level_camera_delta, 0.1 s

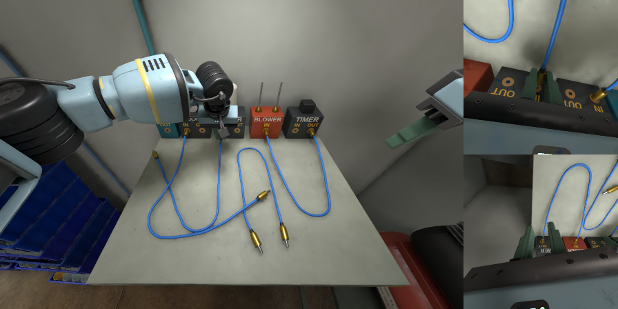R 326 190 228, -8 96 27, -95 0 -31, 25. L -37 336 423, 1 95 31, -100 1 1, 14. Base. Head 0 45. Camera 381, 0 71 70, 100 0 0

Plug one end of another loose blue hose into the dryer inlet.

R500500500 L501500507500500500486 B500500500
